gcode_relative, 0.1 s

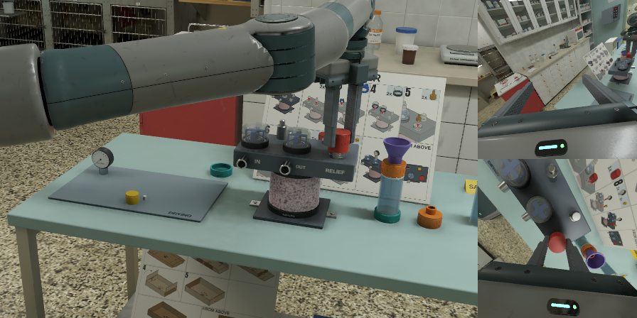R 696 -577 190, 0 -1 -100, 85 -53 0, 42. L 601 183 443, 83 -52 -20, -55 -82 -17, 128. Base. Camera -390 -825 575, 85 37 -37, 41 -91 3

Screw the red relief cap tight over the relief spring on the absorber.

T1 G91 G1 X-0.5 Y-0.2 Z0.0 A0.1 B-0.2 C10.4 S37.5
